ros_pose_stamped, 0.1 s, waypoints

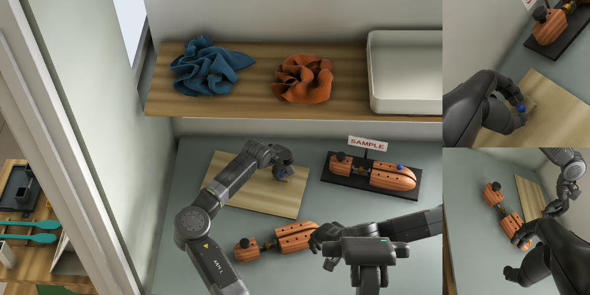R 354 75 126, 0 0 -100, 70 72 0, 40, tips 15 19 124, 24 74 125, 6 74 125, -10 40 66, -21 39 60. L 690 207 37, 0 0 -100, -87 50 0, 20, tips 15 -29 124, 24 -64 125, 6 -63 125, -10 -40 66, -22 -39 59. Base. Camera -465 142 1580, 62 13 -77, 11 -99 -8
right_pose: {position: {x: 0.3545, y: 0.0748, z: 0.1256}, orientation: {x: -0.376, y: -0.926, z: 0.000, w: 0.002}}
right_gripper: {position: 0.0405}
right_thumb: {thumb_x: 0.0149, thumb_y: 0.0188, thumb_z: 0.1242}
right_index: {index_x: 0.0239, index_y: 0.0743, index_z: 0.1253}
right_middle: {middle_x: 0.0062, middle_y: 0.0742, middle_z: 0.1254}
right_ring: {ring_x: -0.0096, ring_y: 0.0403, ring_z: 0.0656}
right_little: {little_x: -0.0213, little_y: 0.0391, little_z: 0.0595}
left_pose: {position: {x: 0.6897, y: 0.2069, z: 0.0375}, orientation: {x: -0.500, y: 0.866, z: 0.001, w: 0.001}}
left_gripper: {position: 0.0196}
left_thumb: {thumb_x: 0.0153, thumb_y: -0.0291, thumb_z: 0.1242}
left_index: {index_x: 0.0238, index_y: -0.0642, index_z: 0.1252}
left_middle: {middle_x: 0.0059, middle_y: -0.0632, middle_z: 0.1251}
left_ring: {ring_x: -0.0097, ring_y: -0.0403, ring_z: 0.0662}
left_little: {little_x: -0.0216, little_y: -0.0391, little_z: 0.0592}
base: {forward: 0.0000, left: 0.0000, turn_left: 0.000}

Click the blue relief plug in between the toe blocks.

right_pose: {position: {x: 0.3552, y: 0.0752, z: 0.1247}, orientation: {x: -0.376, y: -0.927, z: 0.001, w: 0.004}}
right_gripper: {position: 0.0414}
right_thumb: {thumb_x: 0.0148, thumb_y: 0.0185, thumb_z: 0.1245}
right_index: {index_x: 0.0239, index_y: 0.0735, index_z: 0.1251}
right_middle: {middle_x: 0.0061, middle_y: 0.0739, middle_z: 0.1254}
right_ring: {ring_x: -0.0096, ring_y: 0.0403, ring_z: 0.0657}
right_little: {little_x: -0.0211, little_y: 0.0391, little_z: 0.0596}
left_pose: {position: {x: 0.6903, y: 0.2070, z: 0.0359}, orientation: {x: -0.499, y: 0.867, z: 0.002, w: 0.000}}
left_gripper: {position: 0.0121}
left_thumb: {thumb_x: 0.0152, thumb_y: -0.0319, thumb_z: 0.1242}
left_index: {index_x: 0.0238, index_y: -0.0602, index_z: 0.1252}
left_middle: {middle_x: 0.0059, middle_y: -0.0582, middle_z: 0.1251}
left_ring: {ring_x: -0.0098, ring_y: -0.0403, ring_z: 0.0659}
left_little: {little_x: -0.0212, little_y: -0.0383, little_z: 0.0585}
base: {forward: -0.0002, left: 0.0002, turn_left: 0.000}
